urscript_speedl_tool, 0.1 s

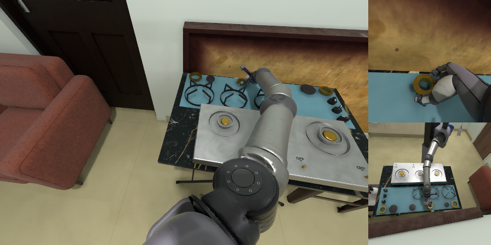R 340 557 681, -37 86 35, 69 0 73, 35, tips 13 6 105, 13 72 106, 5 36 63, -8 34 56. Base. Head -40 55. Camera 1294, 0 82 57, 100 0 0

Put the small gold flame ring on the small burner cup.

speedl(in_tool([0.000, 0.000, 0.000, 0.00, 0.00, 0.00]), a=5)
rq_move(203)
set_thumb([0.000, 0.048, -0.005])
set_index([0.000, -0.048, -0.010])
set_middle([0.000, 0.000, 0.000])
set_ring([0.000, 0.000, 0.000])
set_base([0.000, 0.000, 0.00])
set_head([0.00, 0.00])
